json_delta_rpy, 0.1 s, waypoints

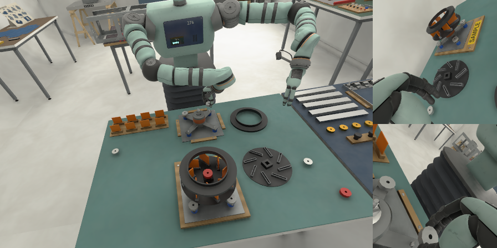R 352 61 76, -1 0 -100, -94 -35 1, 22, tips 13 20 105, 20 54 106, 6 55 105. L 531 332 172, -1 0 -100, -86 51 0, 48, tips 12 -9 104, 20 -69 105, 5 -69 106. Base. Camera 1098 -89 644, -74 3 -67, 13 99 -10

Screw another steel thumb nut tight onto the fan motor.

{"right": {"position": {"x": 0.7, "y": -0.2, "z": -11.3}, "rotation": {"roll": 0.4, "pitch": -0.6, "yaw": -0.2}, "grip": 0.09, "thumb": {"thumb_x": 0.8, "thumb_y": 11.0, "thumb_z": -2.3}, "index": {"index_x": -0.8, "index_y": -4.9, "index_z": -1.5}, "middle": {"middle_x": -0.2, "middle_y": -5.8, "middle_z": -1.9}}, "left": {"position": {"x": -0.5, "y": -0.3, "z": 0.5}, "rotation": {"roll": 0.1, "pitch": -0.1, "yaw": -0.3}, "thumb": {"thumb_x": 0.1, "thumb_y": 0.0, "thumb_z": 0.0}, "index": {"index_x": -0.4, "index_y": -0.5, "index_z": 0.0}, "middle": {"middle_x": 0.0, "middle_y": -0.5, "middle_z": -0.1}}, "base": {"forward": 0.0, "left": -0.5, "turn_left": 0.0}}
